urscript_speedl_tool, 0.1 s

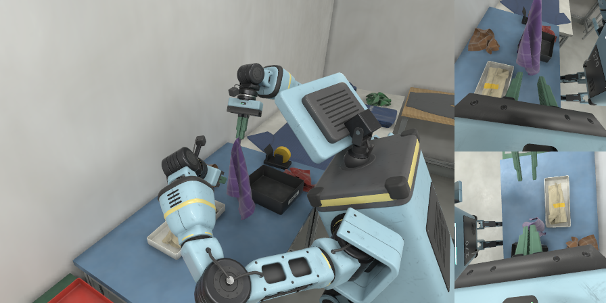R 41 470 917, -17 88 -44, -92 2 39, 2. L -35 545 774, 42 65 64, 84 0 -55, 32. Base. Camera 821, 0 50 86, 100 1 0

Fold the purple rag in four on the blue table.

speedl(in_tool([-0.005, -0.008, -0.039, -0.12, -0.57, 0.21]), a=5) # right
rq_move(248) # right
speedl(in_tool([-0.103, -0.006, 0.036, 0.00, 0.46, 0.01]), a=5) # left
rq_move(181) # left
set_base([0.000, 0.000, 0.00])
